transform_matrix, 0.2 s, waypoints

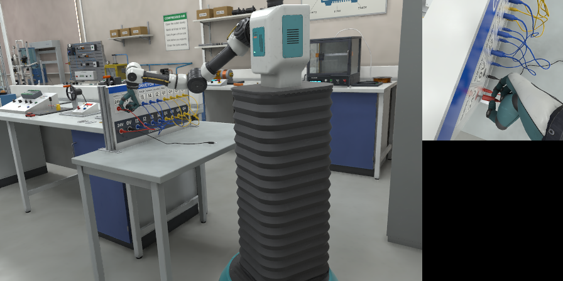R 515 -604 984, 68 -10 -73, -71 -35 -61, 1, tips 17 35 106, 19 56 108, 6 45 62, -10 43 56, -22 42 51. Base. Camera 832 1214 1256, -39 -89 -25, -91 41 -6
matrix: 0.192 -0.708 0.679 0.515 -0.930 -0.352 -0.104 -0.604 0.313 -0.611 -0.727 0.984; gripper: 0.001; thumb: 0.017 0.035 0.106; index: 0.019 0.056 0.108; middle: 0.006 0.045 0.062; ring: -0.010 0.043 0.056; little: -0.022 0.042 0.051
base: 0.000 0.000 0.000

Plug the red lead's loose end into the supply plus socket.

matrix: 0.192 -0.709 0.679 0.516 -0.930 -0.352 -0.105 -0.605 0.314 -0.611 -0.727 0.985; gripper: 0.000; thumb: 0.018 0.040 0.104; index: 0.020 0.051 0.105; middle: 0.006 0.044 0.063; ring: -0.010 0.043 0.055; little: -0.021 0.042 0.052
